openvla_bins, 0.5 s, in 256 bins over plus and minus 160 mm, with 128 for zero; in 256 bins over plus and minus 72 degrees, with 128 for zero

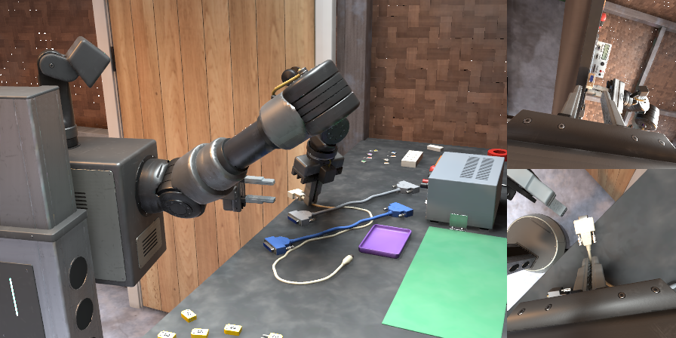R 135 71 1353, -12 82 56, 85 -21 48, 4. L 41 55 1429, 95 7 -31, -4 -95 -32, 36. Camera 523, -4 -95 -32

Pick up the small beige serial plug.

126 129 125 127 127 127 0 130 129 128 128 128 128 84
